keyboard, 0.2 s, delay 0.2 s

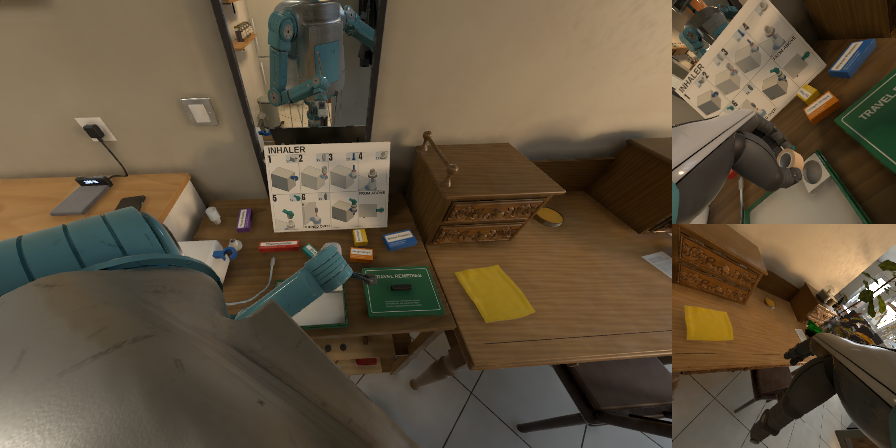R 546 343 -26, 0 100 0, 67 0 74, 96, tips 15 -12 123, 21 106 124, 4 106 125. L -8 552 326, -1 100 1, 7 1 -100, 27, tips 15 -26 124, 21 -67 125, 4 -68 125. Base. Head 42 48. Camera 632, 0 74 68, 100 0 0

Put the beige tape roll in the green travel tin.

L> f5 x14
